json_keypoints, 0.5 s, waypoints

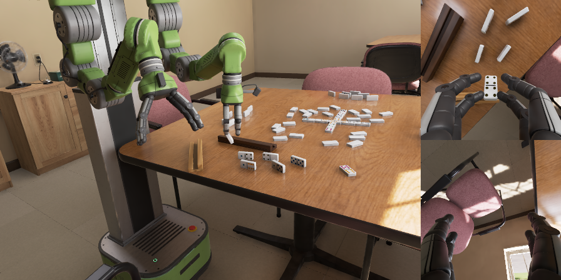R 526 -284 971, 40 -18 -90, 41 91 0, 126, tips 18 -74 147, 18 74 147, -18 74 147, -18 -74 147. L 511 3 880, -5 -4 -100, 58 -82 1, 34, tips 18 25 147, 18 -25 146, -18 -19 145, -18 19 145. Camera 1053 -776 1219, -59 72 -36, 79 60 -9
{"right": {"points": [478.4, -262.4, 1078.8, 496.3, -350.7, 971.0, 556.0, -217.3, 970.8], "thumb": [18.4, -73.8, 146.7], "index": [18.4, 73.6, 146.7], "middle": [-18.4, 73.7, 146.7], "ring": [-18.4, -73.7, 146.7]}, "left": {"points": [516.8, 8.4, 999.5, 526.4, -19.0, 880.0, 495.5, 25.0, 879.6], "thumb": [18.4, 25.0, 146.6], "index": [18.4, -24.8, 146.4], "middle": [-18.4, -19.0, 145.4], "ring": [-18.4, 19.0, 145.4]}}

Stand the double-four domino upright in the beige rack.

{"right": {"points": [478.3, -262.2, 1079.0, 496.2, -350.6, 971.2, 555.9, -217.2, 970.9]}, "left": {"points": [431.2, 40.4, 957.6, 404.7, -15.9, 851.4, 370.5, 26.0, 851.5], "thumb": [18.4, 25.2, 146.7], "index": [18.4, -25.0, 146.4], "middle": [-18.4, -1.2, 138.6], "ring": [-18.4, 1.1, 138.6]}}
